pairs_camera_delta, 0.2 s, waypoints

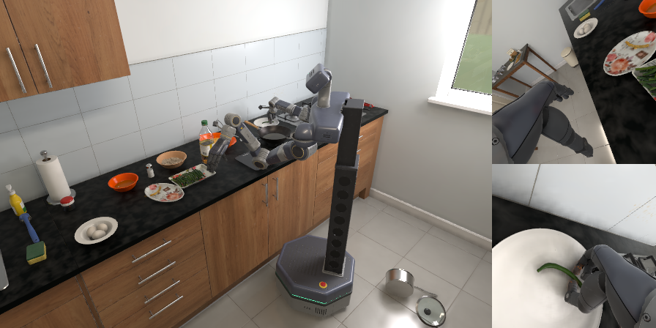R 191 -327 2530, 4 87 50, -10 -49 86, 4, tips 18 33 106, 18 60 107, 7 43 75, -10 40 66, -22 39 60. L -145 0 1607, 3 85 52, 66 -41 63, 96, tips 15 12 123, 21 -106 124, 4 -106 125, -13 -107 122, -28 -104 102. Base. Camera 982, -4 -87 -50

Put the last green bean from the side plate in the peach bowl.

R: position x=+0 y=+1 z=+1 rotation rx=-0.1 ry=+0.0 rz=-0.1 grip=-4 thumb thumb_x=+0 thumb_y=+1 thumb_z=+0 index index_x=+1 index_y=-4 index_z=+0 middle middle_x=+0 middle_y=+0 middle_z=+0 little little_x=+0 little_y=+0 little_z=+0 | L: position x=+0 y=+0 z=+0 | base forward=+0 left=+0 turn_left=+0.0
